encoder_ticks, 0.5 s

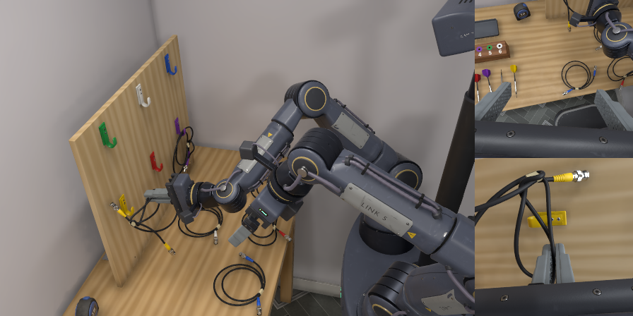R joints -21 53 18 85 -130 58 27, 684 38 238, 98 -5 -19, 19 -1 98, 4. L joints -33 -17 -9 94 -22 78 0, 368 237 404, 50 -16 -85, -31 -95 0, 110. Torso joints 432. Camera 224 837 1013, 21 -77 -60, -97 -23 -5
1806,2646,2255,3011,566,2702,2350,4,1672,1851,1945,3119,1793,2939,2050,110,432

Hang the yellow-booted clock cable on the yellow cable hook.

1817,2721,2211,2954,392,2740,2471,0,1672,1850,1945,3120,1793,2939,2050,110,432
